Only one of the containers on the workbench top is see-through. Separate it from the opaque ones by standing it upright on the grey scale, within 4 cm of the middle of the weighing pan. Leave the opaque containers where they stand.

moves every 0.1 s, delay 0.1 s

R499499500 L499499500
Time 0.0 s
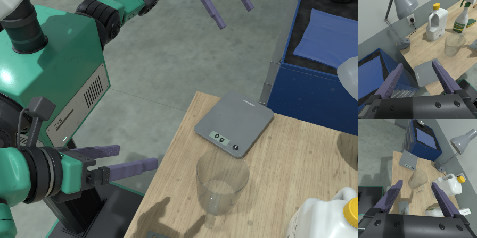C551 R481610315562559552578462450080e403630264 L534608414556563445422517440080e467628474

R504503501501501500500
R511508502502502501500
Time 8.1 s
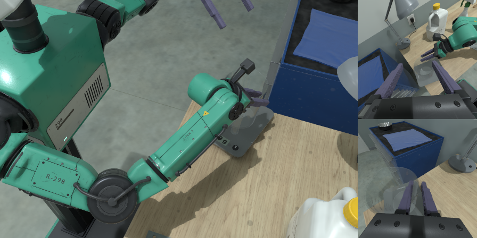C551 R556654390570556544548507413033e467638311 L534608414555563445422516440080e467628474

R497494499500500500540
R495484498500500500540
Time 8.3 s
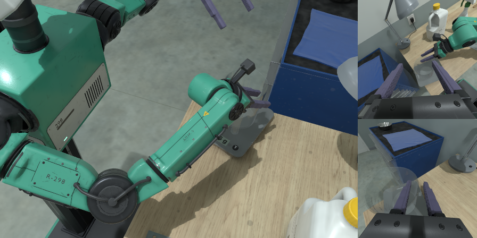C551 R556654390570557544548507413048e467638311 L534608414555563445422516440080e467628474

R493472496500500500517e503492499
R490462495e504489498
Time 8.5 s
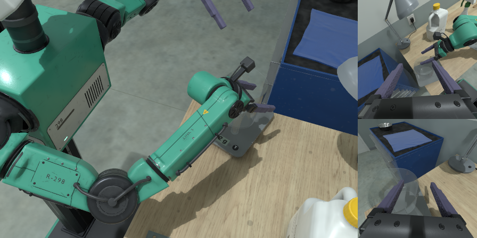C551 R555650390570557544548507413080e467636310 L534608414555563445422516440080e467628474

R487457494
R486457493
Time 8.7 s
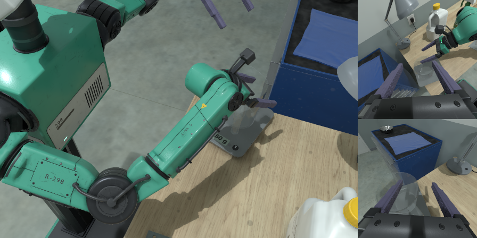C551 R553644389570556544548507413080e468635310 L534608414555563445422516440080e467628474

R488462493
R490469495
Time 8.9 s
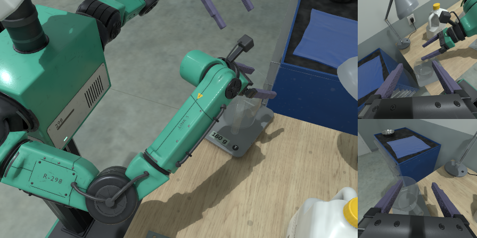C551 R551635387570557543548507413080e469631308 L534608414555563445422516440080e467628474

R493479496
R496489498
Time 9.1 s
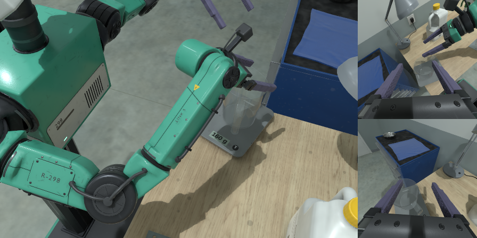C551 R549628386570557543548507413080e470628308 L534608414555563445422516440080e467628474

hold
hold
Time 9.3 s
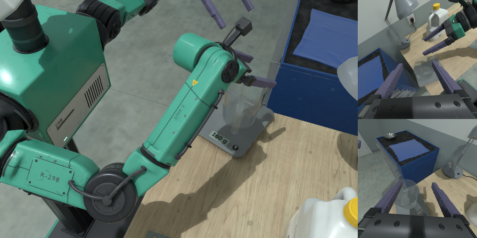C551 R548626386570557543548507413080e470627308 L534608414555563445422516440080e467628474

hold
hold
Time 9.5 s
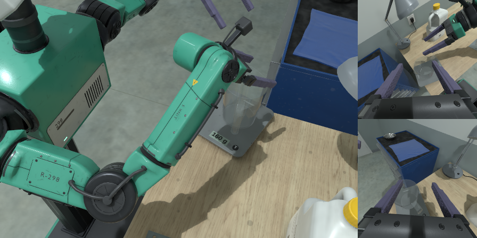C551 R548626386570557543548507413080e470627308 L534608414555563445422516440080e467628474

hold
hold
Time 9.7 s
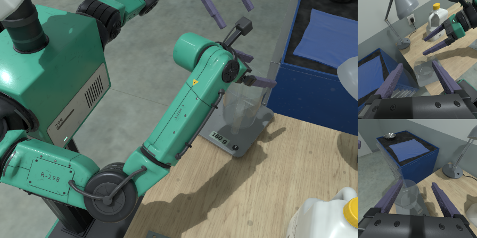C551 R548626386570557543548507413080e470627308 L534608414555563445422516440080e467628474

hold
hold
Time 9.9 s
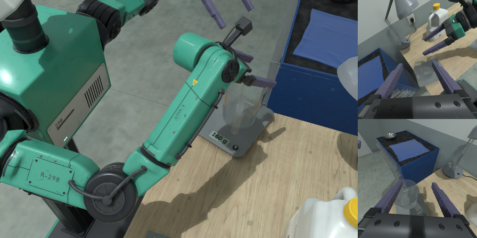C551 R548626386570557543548507413080e470627308 L534608414555563445422516440080e467628474

hold
hold
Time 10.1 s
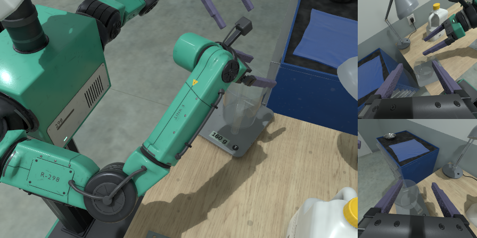C551 R548626386570557543548507413080e470627308 L534608414555563445422516440080e467628474

done
